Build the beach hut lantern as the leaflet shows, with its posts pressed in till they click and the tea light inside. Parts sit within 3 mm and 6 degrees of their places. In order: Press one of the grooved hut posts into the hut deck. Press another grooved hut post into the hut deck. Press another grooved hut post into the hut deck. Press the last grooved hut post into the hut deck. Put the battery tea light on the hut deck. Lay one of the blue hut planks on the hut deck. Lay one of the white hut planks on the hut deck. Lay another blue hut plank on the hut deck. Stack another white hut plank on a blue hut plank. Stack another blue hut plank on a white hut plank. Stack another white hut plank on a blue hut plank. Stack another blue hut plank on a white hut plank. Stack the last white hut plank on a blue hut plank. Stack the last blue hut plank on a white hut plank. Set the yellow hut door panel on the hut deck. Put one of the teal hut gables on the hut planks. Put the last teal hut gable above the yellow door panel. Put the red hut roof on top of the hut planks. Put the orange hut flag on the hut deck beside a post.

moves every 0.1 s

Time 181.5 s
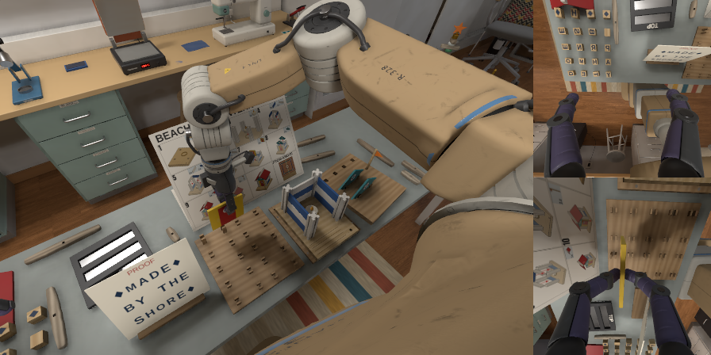C548 R475626346499600500555500417000t500491645i500508646e521532343 L403579263500600500579500561126t500575646i500426647e381503216 E462548

R551479503499500499500
R551480503
R551480504498500498500
R551481504
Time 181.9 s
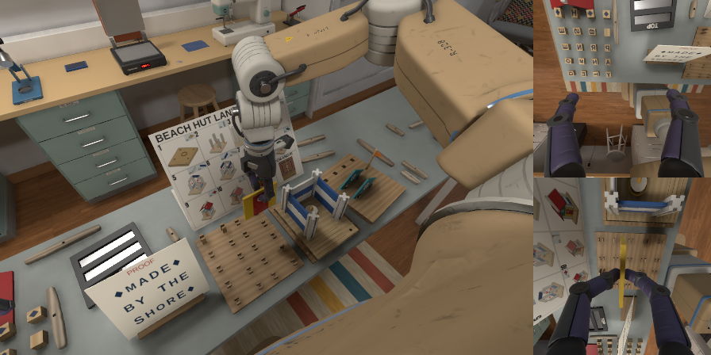C548 R497616347500600499555499417000t500491645i500508646e543526348 L403579263500600500579500561126t500575646i500426647e381503216 E462548

R551484503
R553487503e547486496
R554489504499500499500e547485492
R553491503498501499500e547494490
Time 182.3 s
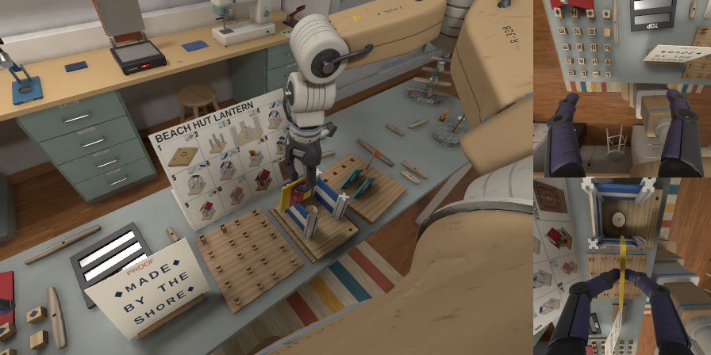C548 R517611349501600498555498417000t500491645i500508646e565521347 L403579263500600500579500561126t500575646i500426647e381503216 E462548

R553495503e547501487
R549500503499500498500e541507487
R537508502e529510490
R524514501
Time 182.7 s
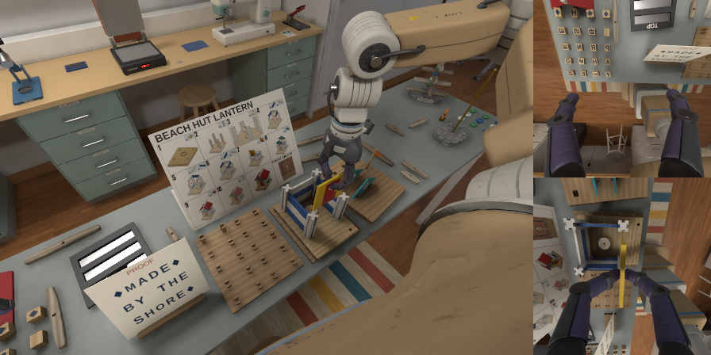C548 R538611351501600496555496417000t500491645i500508646e584523341 L403579264500600500579500561126t500575646i500426647e381503216 E462548

R511511500
R503504499
hold
hold
hold
